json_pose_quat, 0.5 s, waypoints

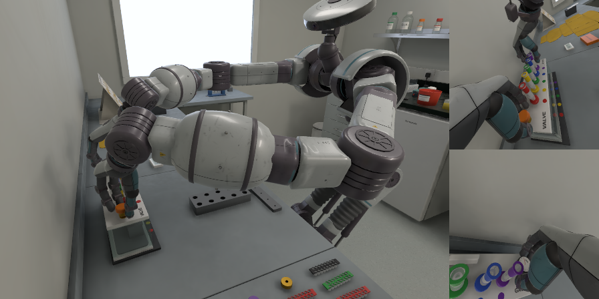R 943 194 149, 1 -1 -100, 97 -24 1, 44, tips 21 26 153, 34 90 154, 9 90 155. L 865 434 147, 1 -1 -100, -72 70 -2, 35, tips 21 -30 153, 34 -85 155, 9 -85 154. Base. Camera 703 1021 544, -15 -90 -40, -99 16 1
{"right": {"position": [0.943, 0.194, 0.149], "rotation": [0.006, 0.788, 0.615, 0.003], "gripper": 0.044, "thumb": [0.021, 0.026, 0.153], "index": [0.034, 0.090, 0.154], "middle": [0.009, 0.090, 0.155]}, "left": {"position": [0.865, 0.434, 0.147], "rotation": [0.005, -0.388, 0.922, -0.008], "gripper": 0.035, "thumb": [0.021, -0.030, 0.153], "index": [0.034, -0.085, 0.155], "middle": [0.009, -0.085, 0.154]}, "base": [0.000, 0.000, 0.000]}

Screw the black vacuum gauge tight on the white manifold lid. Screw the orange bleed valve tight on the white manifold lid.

{"right": {"rotation": [0.004, 0.579, 0.815, 0.003], "thumb": [0.021, 0.025, 0.153], "index": [0.033, 0.090, 0.154]}, "left": {"position": [0.864, 0.433, 0.148], "rotation": [0.003, -0.639, 0.769, -0.005], "gripper": 0.034, "thumb": [0.021, -0.031, 0.153], "middle": [0.009, -0.086, 0.154]}}
